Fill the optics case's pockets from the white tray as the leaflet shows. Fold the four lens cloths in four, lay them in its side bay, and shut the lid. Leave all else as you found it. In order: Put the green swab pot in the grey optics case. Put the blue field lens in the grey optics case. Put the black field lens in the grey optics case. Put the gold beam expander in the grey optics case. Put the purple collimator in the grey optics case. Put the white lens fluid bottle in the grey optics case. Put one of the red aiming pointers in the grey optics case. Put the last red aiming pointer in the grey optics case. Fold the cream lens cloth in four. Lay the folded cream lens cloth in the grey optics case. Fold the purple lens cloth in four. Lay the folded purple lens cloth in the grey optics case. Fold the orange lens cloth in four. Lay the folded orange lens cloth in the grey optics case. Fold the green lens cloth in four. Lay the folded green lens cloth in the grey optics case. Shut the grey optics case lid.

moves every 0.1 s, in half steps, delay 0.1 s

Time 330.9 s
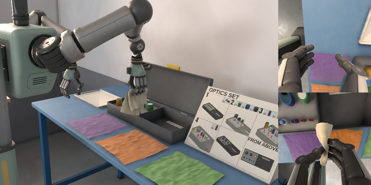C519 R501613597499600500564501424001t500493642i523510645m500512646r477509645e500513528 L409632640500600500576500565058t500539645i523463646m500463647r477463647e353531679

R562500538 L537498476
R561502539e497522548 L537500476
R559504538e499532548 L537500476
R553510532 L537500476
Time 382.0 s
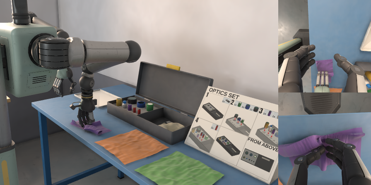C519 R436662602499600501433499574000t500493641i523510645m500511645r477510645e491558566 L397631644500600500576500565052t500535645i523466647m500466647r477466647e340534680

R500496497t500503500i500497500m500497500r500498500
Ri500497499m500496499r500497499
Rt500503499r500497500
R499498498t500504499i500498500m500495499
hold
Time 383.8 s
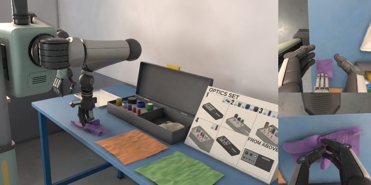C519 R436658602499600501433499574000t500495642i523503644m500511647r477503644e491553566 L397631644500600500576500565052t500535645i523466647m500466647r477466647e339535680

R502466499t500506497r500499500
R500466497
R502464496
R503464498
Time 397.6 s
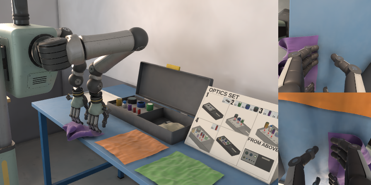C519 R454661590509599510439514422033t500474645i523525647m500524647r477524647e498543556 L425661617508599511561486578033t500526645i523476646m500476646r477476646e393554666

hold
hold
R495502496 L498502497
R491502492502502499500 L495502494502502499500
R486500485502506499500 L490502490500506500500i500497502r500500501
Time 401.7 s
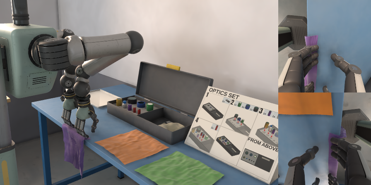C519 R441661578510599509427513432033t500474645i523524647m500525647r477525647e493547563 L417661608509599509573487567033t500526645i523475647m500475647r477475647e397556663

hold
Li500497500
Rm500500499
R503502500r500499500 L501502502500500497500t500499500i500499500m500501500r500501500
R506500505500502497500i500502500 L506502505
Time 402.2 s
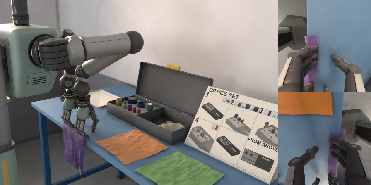C519 R441661578510599509427513432033t500474645i523525647m500524646r477525647e493547563 L418661608510599509573486567033t500526645i523474646m500475647r477475647e396556664

R513500510502502496500t500501500i500499500 L513502510503500498500t500501500r500501500
R521502517505500496500t500505499i500497499m500498500r500498499 L519502518t500497500i500502500m500502500r500502500
R525500519t500502500i500497500m500499501r500498500 L523502520504500495500t500500501i500501500m500501500r500501500e495490504
R524500522503500498500t500502499i500499500m500500501r500499500 L526502520504500495500t500500501i500499500e495492504
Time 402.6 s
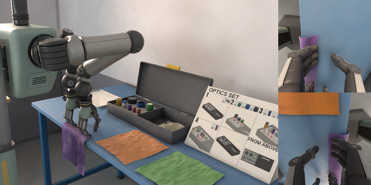C519 R445661581512599511427516433029t500476645i523523646m500524646r477523646e494546561 L421661611512599511573484567030t500525645i523476646m500477646r477477646e396555664

R524500522504500495500t500505499i500498500m500498500r500497500 L526502523504500495500t500497499i500501500m500502500r500502500
R524500522504500495500t500501500m500498500r500499500 L526502523t500498499i500500501m500501500r500501500
R524500522505500496500t500502500i500499500m500499500 L526502523505500496500t500497500i500503501m500502500r500502500
R526500520t500499501 L524502522505500496500t500497500i500500501r500501500
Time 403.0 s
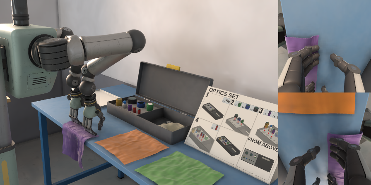C519 R451661586514598513428519434025t500478644i523522646m500522646r477522646e496545559 L427661616514598513572481566028t500524644i523478646m500478646r477478646e395554665

R526500520502502496500i500501500 L524502522504500495500t500500501m500500501
R523500520504502495500t500503499i500499500m500499500r500499500 L524502522504500495500i500499500m500499500r500499500
R523500523505500496500t500501500i500500501m500500501r500500501 L524502522t500497499i500501500m500501500r500501500
R524502522503500498500t500499500e502496496 L524502522502502496500t500499500i500500501r500500501
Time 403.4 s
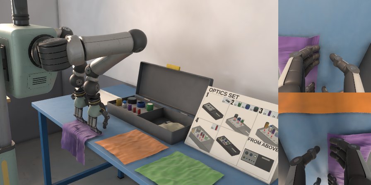C519 R456661590517597515428523435024t500479644i523521646m500521646r477521646e497545557 L433661621516598515572478566026t500523645i523479646m500479646r477479646e393553666

R524502522502500496500t500503500i500499500m500499500r500499500e504500495 L527502522504502495500t500497500i500503501m500503501r500503501
R523502520504500495500t500500501e512516483 L526502523505500496500t500497499i500500501m500501500r500501500
R525502519t500502500i500496500m500496500r500497500e516522478 L524502522505500496500t500499500
R525502519503500498500t500502499i500499500m500499500r500499500 L524502522i500499500m500499500
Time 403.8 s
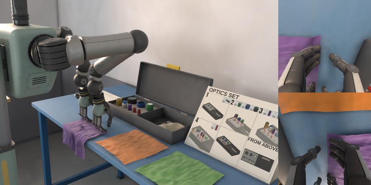C519 R462661595519597517428525435022t500480645i523519646m500519646r477519646e499546554 L438661625519597517572475565021t500520644i523482646m500482646r477482646e393553666

R524502522505500496500t500501500i500501501m500501501r500501501 L526502523504500495500t500497499i500501500m500501500r500501500
R522500521504500495500t500502501i500498501m500498501r500498501 L524502522504500495500t500500501i500500501m500499501r500499501
R522500521504500495500t500501500i500500501m500500501r500501500 L524502522505500496500t500497501i500502501m500503501r500503501
R524502522t500505498i500497499m500497499r500498499 L524502522t500498499i500499500m500500501r500500501
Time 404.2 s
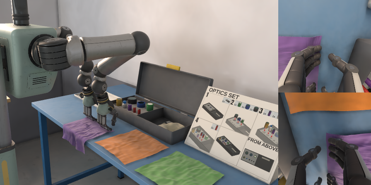C519 R468661600522596519429529436018t500481645i523517647m500517647r477518646e499546553 L444661630521596519571471564019t500519645i523484646m500483646r477483646e392552667

R526502520503502498500t500502500i500498500m500498500r500498500 L524502522502500496500t500499500i500500501
R523502520505502496500t500501500i500499500m500499500r500500501 L524502522504500495500t500498500i500501500m500501500r500501500e500498500
R523500520505500496500t500503499i500499500m500498500r500499500 L524504522t500497499i500501500e506498498
R523502520502500496500t500501501i500499501m500499501r500500501 L524504522503500498500t500500501m500500501r500500501
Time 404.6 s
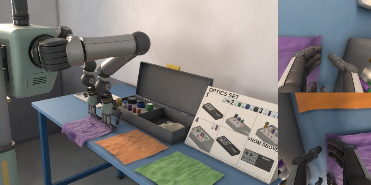C519 R472661604524595521429532437014t500483644i523515646m500515646r477516646e500547552 L449661634523595521571469564015t500517645i523485646m500485646r477485646e392552667

R522502518502500496500t500499500i500501500m500501500r500501500 L523502520505500496500t500499500i500499501m500499501r500499501
R517500515t500502499i500499500m500499500r500499500 L518502517t500497499i500501500m500501500r500501500
R510500510502500499500t500501501i500499501r500499501 L510502510t500499500i500499501m500500501r500500501
R504500505t500502499i500500501r500501500 L504502505
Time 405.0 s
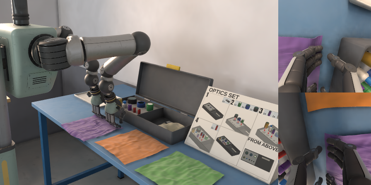C519 R477661608525594522430534437010t500485644i523514646m500514646r477514646e500547552 L454661639525594523570466563011t500515644i523487646m500487646r477487646e393552666

R500500500502500499500t500505499i500498500m500498500r500499500 Lt500496499i500501500m500501500r500501500
Rt500500501i500500501m500500501r500500501 Lt500501500i500499500m500499500r500499500
Rt500502500i500499500m500499500r500499500 Lt500497499i500501500m500501500r500501500
Rt500498501i500501500m500501500r500500501 Lt500501501i500500501m500499501r500499501
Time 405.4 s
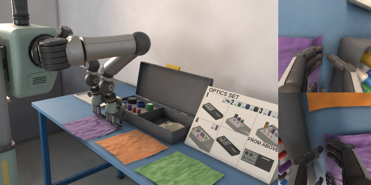C519 R477661608526594523430534437007t500487644i523512646m500512646r477513646e500547552 L454661639525594523570466563009t500514644i523487646m500488646r477488646e393552666

R499496498m500501501 L499496498
R496490498i500502500 L496490498i500499502m500498501r500498501
R494482495m500501500 L494484495i500499501
R491480492t500498500i500502500m500501500r500501500 L491478492t500501500i500499500m500498500r500498500
R487480490498500501500t500497500i500502500m500502500r500502500 L487478487498502501500t500502500i500498499m500498500r500498500
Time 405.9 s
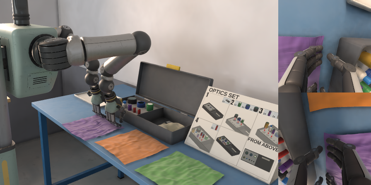C519 R477659608526594523430534437010t500486645i523513646m500513647r477514647e500545551 L453659638525594523570466563011t500515645i523486647m500487647r477487647e393550667

R483482488497500502500t500498500m500501500r500501500 L482482483497502502500t500501500i500499500m500499500r500499500
R481484485495500506500t500496500i500503500m500504500r500503500 L481484482494500505500t500504500i500496500m500497500r500497500
R477486483492502509500t500498500i500501500m500502500r500501500 L478486479492500509500t500501500i500499500m500499500r500499500
R474488480492502509500t500495500i500504500m500505500r500505500e497488502 L473490475493500511500t500504500i500496500m500496500r500496500
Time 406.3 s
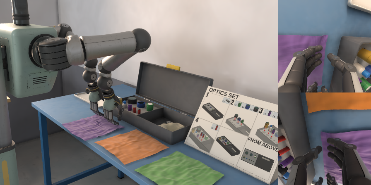C519 R473655605522595520429530437015t500483645i523516646m500516647r477516647e500542551 L449655635522596519571470564015t500517645i523484647m500484647r477484647e391548667

R473490478492500509500t500498500i500502500m500501500r500502500 L471492472493500511500t500501500i500499500m500499500r500499500
R472492476490500510500t500496500i500505500m500504500r500505500 L470492470490500510500t500504500i500496500m500496500r500496500
R470492475490500510500t500499500i500502500m500501500r500501500 L471490472490502510500t500501500i500499500m500499500r500499500
R469492476490500510500t500496500i500504500m500504500r500504500 L469492473490502510500t500504500i500496500m500496500r500496500
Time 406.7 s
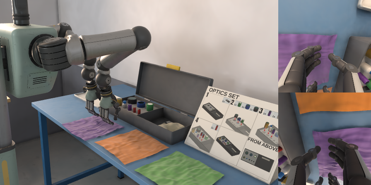C519 R467654600515598513426520435022t500479645i523519646m500519647r477519647e500541550 L443654629515598513574480565021t500520645i523481647m500482647r477482647e391547668

R469492476491502512500t500498500i500501500m500501500r500501500 L469492473492500509500t500501500i500499500m500499500r500499500e500492497
R469492476491502512500t500495500i500504500m500504500r500504500 L471492472492500509500t500504500i500496500m500496500r500496500e500494500
R472490476492500509500t500499500i500501500m500501500r500501500 L471490472490500510500t500501500i500499500m500499500r500499500e497496502
R472490476492500509500t500496500i500504500m500504500r500504500 L471492472490500510500t500504500i500496500m500496500r500496500e497496502
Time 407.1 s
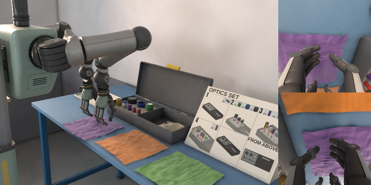C519 R461652595508599507425511435027t500477645i523522646m500521647r477521647e501541549 L437652624509599508575488565025t500522645i523479647m500479647r477479647e390546668

R470494475490500510500t500499500i500501500m500501500r500501500 L469494473493502511500t500501500i500499500m500499500r500499500e500504500
R475492481492500509500t500496500i500504500m500505500r500505500 L477492477493502508500t500504500i500497500m500496500r500496500e498500501
R483494488t500493500i500506500m500507500r500507500 L483494485495500506500t500506500i500494500m500494500r500494500e498502501
R491498492497500502500t500494500i500506500r500506500 L491496492t500507500i500493500m500493500r500493500e502504499
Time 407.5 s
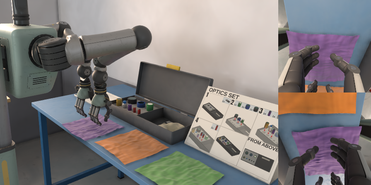C519 R455651591501600501424502435032t500474645i523524646m500524647r477524647e501540549 L431651618502600501576498565030t500525645i523477647m500477647r477477647e390546668

Le502502499
hold
hold
R498506501 L498508501
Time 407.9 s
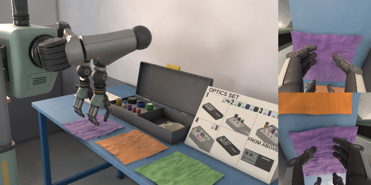C519 R454651590500600500424500435044t500468645i523530646m500530647r477530647e501540549 L431650617500600500576500565043t500531645i523470647m500470647r477470647e390546668

R497518502 L497518502
R497528502 L498528504
R498530504 L500532503
R500530503 L498530501
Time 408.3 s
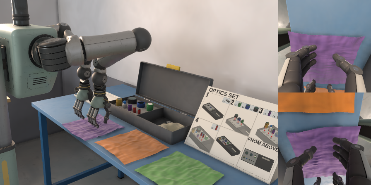C519 R454655591500600500424500435044t500468645i523530646m500531647r477530647e501544551 L431655618500600500576500565044t500531645i523470647m500470647r477470647e390550668

R498528501 L498526501
R497522500 L498522501
R497518500 L498518501
R498512501e500506503 L497514500
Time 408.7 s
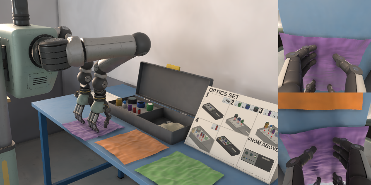C519 R454661591500600499424500434045t500468645i523530646m500531647r477530647e500548552 L431661619500600500576500565044t500531645i523470647m500470647r477470647e391553668

R499508498e498500504 L497508500
hold
Li500499500
Lt500501499m500499500r500499500
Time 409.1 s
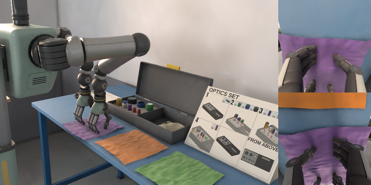C519 R454662591500600500424500434044t500468645i523530646m500530647r477530647e500548553 L431662618500600500576500565044t500532645i523470646m500470647r477470647e391554668

hold
Rt500501500i500499500m500498500r500499500 Lt500499500i500501500m500501500r500501500
R500504500t500504500i500498500r500498500 L500504500t500496500m500502500r500502500
R503504500t500508498i500496499m500495499r500496499 L501504502t500492499i500503500m500504500r500504500
R503504500t500513497i500494499m500493499r500493499 L502504503t500488497i500506499m500506499r500506499
R503504500i500494499r500493499 L502504503t500488497i500507499m500506499r500507499
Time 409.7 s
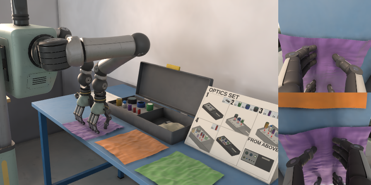C519 R455662592500600500425500434040t500471644i523529646m500529646r477529646e500548553 L431662619500600500576500565040t500529645i523471646m500471646r477471646e391554668

R502502503t500509498i500494499m500495499r500494499 L502504503t500490497i500506499m500506499r500506499
R502502503t500507499i500495500m500495500r500495500 Lt500503502i500499501m500499501r500499501
R502500503i500495500m500495500r500495500 L502502503i500501502m500501502r500500502
R504500502t500495503i500501502m500501502r500501502 L502502503t500503502i500499501m500499501r500499501
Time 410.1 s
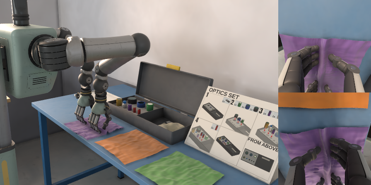C519 R455662592500600499424499434021t500483642i523521645m500521645r477521645e500548553 L431662619500600500576500565026t500520643i523476645m500476645r477477646e391554668

Rt500495503i500502501m500502501 L502504503t500502502
R504502502t500499502i500500501m500500501r500500501 L502504503t500498501i500503500m500503500r500503500
Rt500499501i500498500m500498500 L502504503i500504501m500504501r500504501
R504502502t500501500i500499500m500499500 L502504503t500498500r500504500
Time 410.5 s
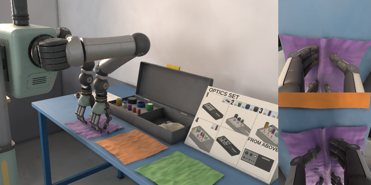C519 R456662593500600500424500434022t500481644i523521646m500521646r477521646e500548552 L432662620500600500576500565026t500521644i523477646m500477646r477477646e391554668

R504502502t500505498i500497499m500497499r500496499 L502504503i500504500m500504500r500505500
R502502503t500510497i500495499m500495499r500494499 L502506503t500498500i500501500m500501500r500501500
R502502503 L502506503t500494498i500503499m500503499r500503499
R502502503t500507498i500496499m500496499r500496499 L502504503t500490497i500504499m500505499r500504499
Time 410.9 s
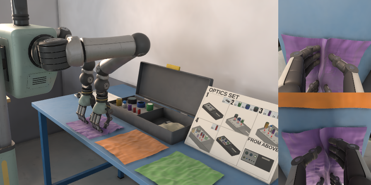C519 R457662593500600500424500434016t500485643i523518645m500518645r477518645e500548552 L433662620500600500576500565020t500519644i523480646m500481646r477481646e391554668

R504500502t500505499i500496500m500496500r500497500 L502504503t500490497i500505499m500505499r500505499
Rt500495504i500501502m500501502r500501502 L502502503m500504499r500504499
R501500502t500496504i500499502m500499502r500499502 L502502503t500495498i500504499m500504499r500504499
R502500503t500498503i500498501m500498501r500498501 L502500503t500506503i500498501m500498501r500498501
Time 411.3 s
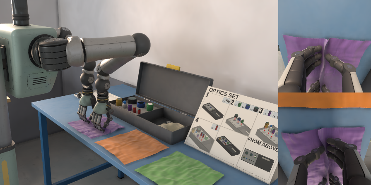C519 R457662594500600500424500434008t500489643i523515646m500515646r477514646e500548552 L434662621500600500576500565006t500509641i523485645m500486645r477486645e391554668

R502500503i500496501m500496501r500497501 Lt500503504i500500502m500501502r500501502
R504500502t500502500i500496500m500496500r500496500 L502500503i500501502
Rt500504500i500495500m500495500r500496500 L502500503t500499501m500502501r500503501
R501500502i500495500m500495500r500495500 Lt500497500i500504500m500504500r500504500
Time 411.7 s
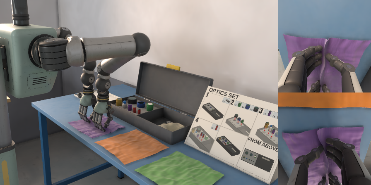C519 R458662594500600500424500434004t500489645i523511647m500511647r477511646e500548552 L434662622500600500576500565007t500511644i523486646m500487646r477487646e391554668

R501500502t500504500i500495500m500495500r500496500 Lt500496500i500504500m500505500r500505500
Rt500505500i500495500m500495500r500495500 L500502500i500504500r500505500
Ri500495500m500499500r500495500 Lt500497500i500504500m500504500r500504500
Rt500502499i500495500r500495500 Lt500496500i500504500m500505500r500505500
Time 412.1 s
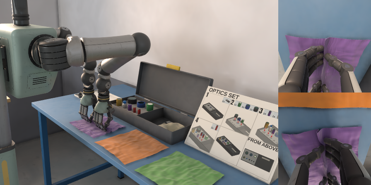C519 R459662595500600500424500434000t500491646i523505647m500509648r477506647e500547552 L435662622500600500576500565000t500508645i523490646m500490647r477492647e391553668

Rt500501499i500495500r500495500 Li500504500r500505500
Rt500506498i500499499m500495498r500498499 Lt500501500i500504500m500501500r500505500
Rt500510496i500498498m500493498r500497498 Li500505500r500506499
Rt500514494i500496497m500491497r500495497 Lt500500499i500505500r500505499
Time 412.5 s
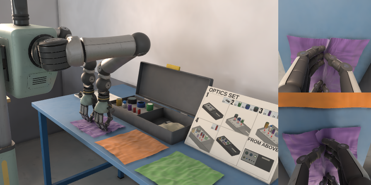C519 R459662595500600500424500434000t500491645i523501647m500509647r477503647e500547552 L435662622500600500576500565000t500508645i523494647m500491647r477495647e391553668

Li500505500
Lt500496498i500501499m500503499
Rt500513494 Lt500491497i500502498m500505498r500504498
L497502500t500487494i500504497m500508497r500506497
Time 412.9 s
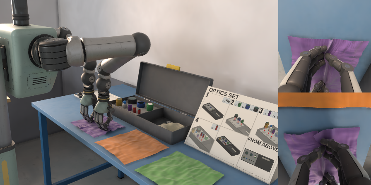C519 R459662595500600500424500434000t500493645i523498644m500509647r477501646e500547552 L435662622500600500576500565001t500510645i523498646m500491647r477498647e391553668

hold
Lr500506497
Li500502499
hold
